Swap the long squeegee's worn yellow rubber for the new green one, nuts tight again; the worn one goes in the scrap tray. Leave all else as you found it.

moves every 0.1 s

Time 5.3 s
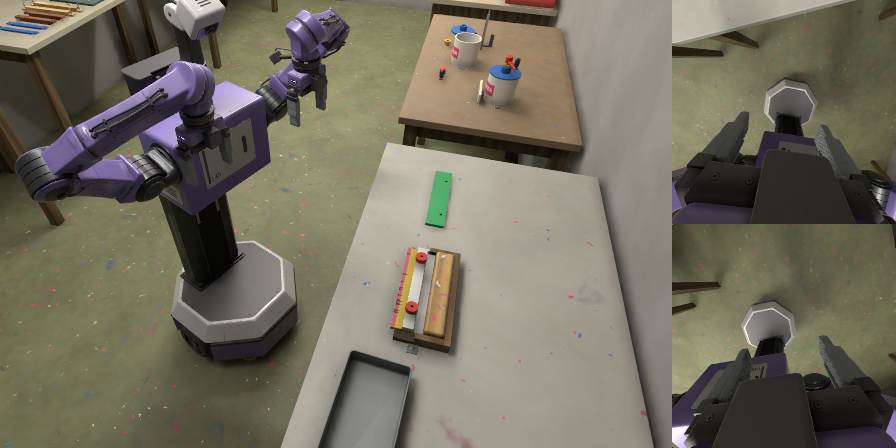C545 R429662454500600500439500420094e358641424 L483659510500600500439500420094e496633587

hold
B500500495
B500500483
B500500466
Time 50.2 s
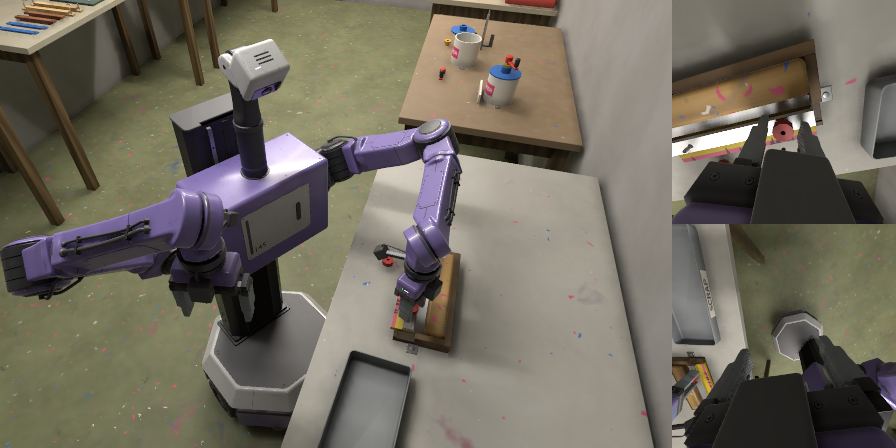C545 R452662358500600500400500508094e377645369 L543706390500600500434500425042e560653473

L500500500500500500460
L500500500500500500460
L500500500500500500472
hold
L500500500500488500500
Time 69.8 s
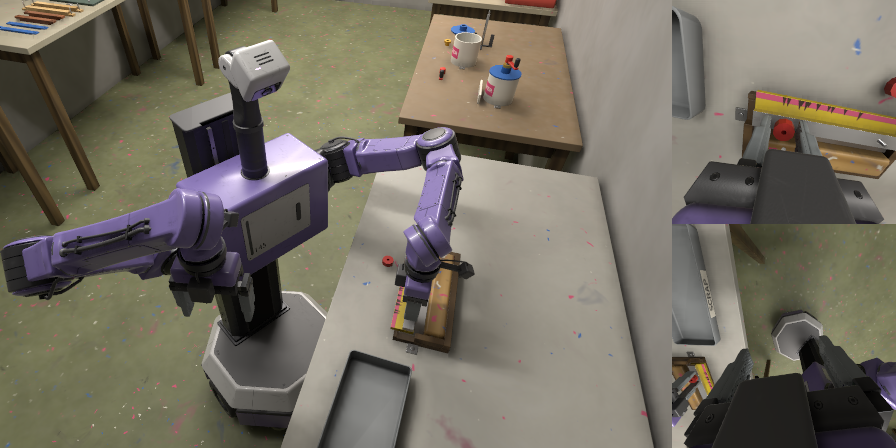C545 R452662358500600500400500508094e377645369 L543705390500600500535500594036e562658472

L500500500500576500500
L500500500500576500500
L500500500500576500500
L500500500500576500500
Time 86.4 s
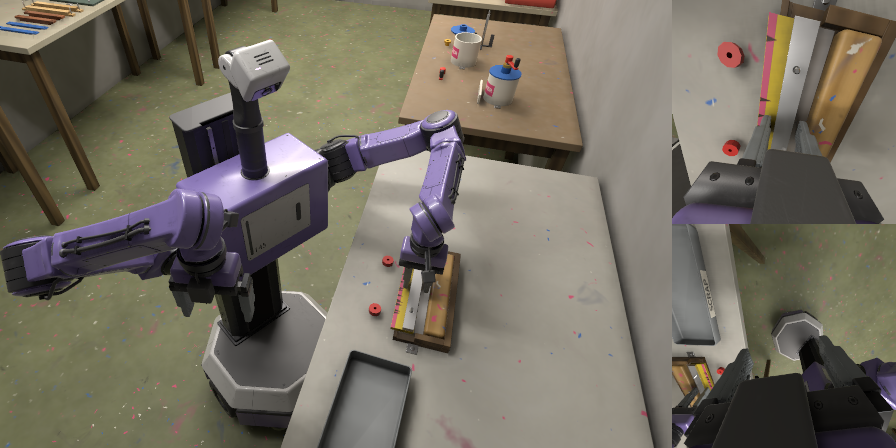C545 R452662358500600500400500508094e377645369 L548708409500600500596500474036e567657490

hold
hold
hold
hold
L500500500500500500464
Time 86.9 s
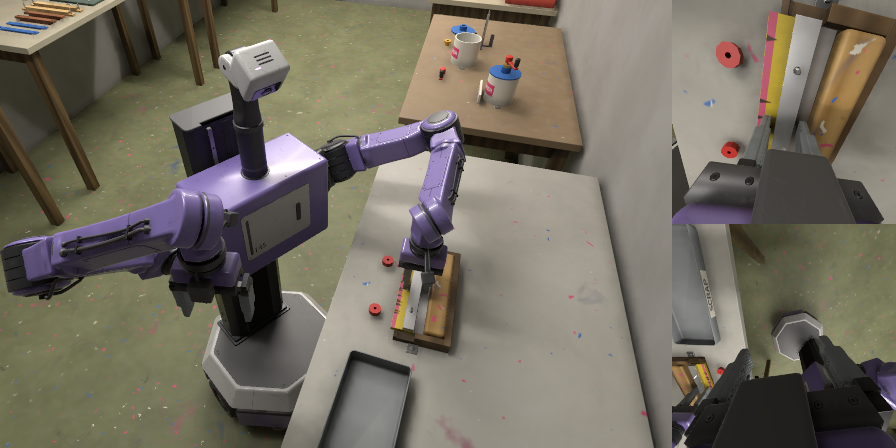C545 R452662358500600500400500508094e377645369 L548709409500600500597500474036e568657490

hold
hold
hold
L500494500e501501500
L500485500
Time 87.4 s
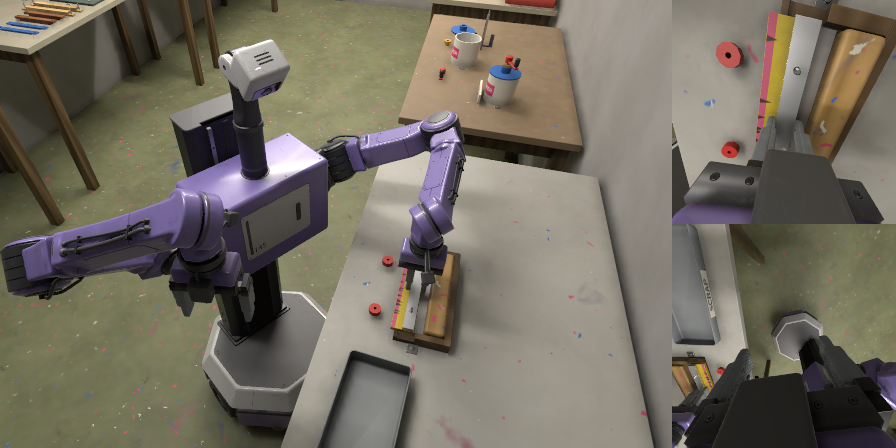C545 R452662358500600500400500508094e377645369 L548708409500600501597500474023e568657490

L498475500
L494467501
L481467505
L463474511
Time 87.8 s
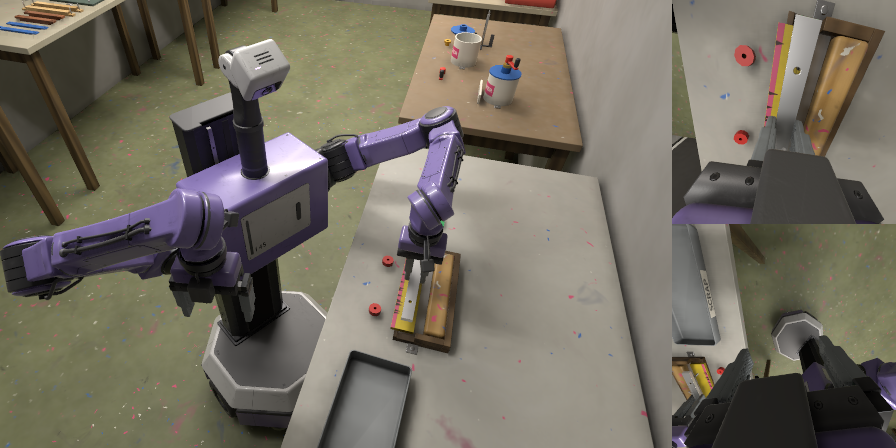C545 R452662358500600500400500508094e377645368 L545699409500600500597500474023e566654490

L446485516
L436493519
L437507518500500500500
L445523516
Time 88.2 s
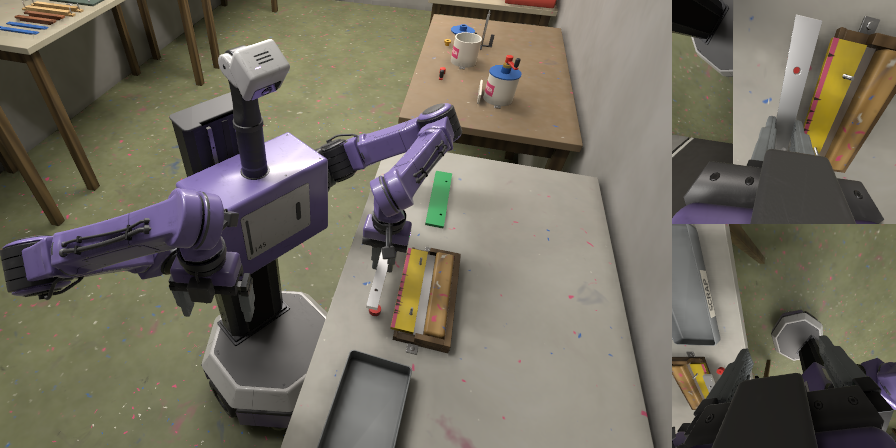C545 R451662358500600500400500508094e377645368 L526697414501600500597499474023e564651489

L459539512
L476549507
L489546503
L497536501
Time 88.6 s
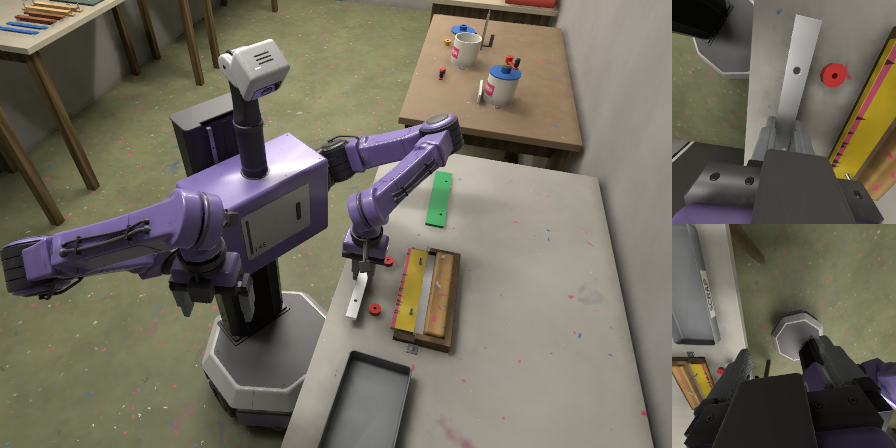C545 R452662358500600500400500508094e377645369 L518712416500600500597500474023e566656485

L499522501
hold
hold
hold
hold
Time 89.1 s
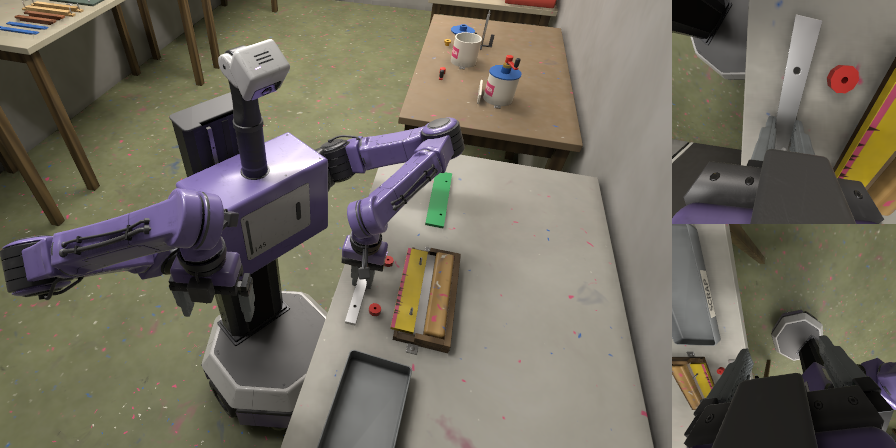C545 R452662358500600500400500508094e377645368 L518716417500600500597500474023e567658484

R500500500500500500465 L500500500500500500540
L500500500500500500540
L500500500500500500540
hold
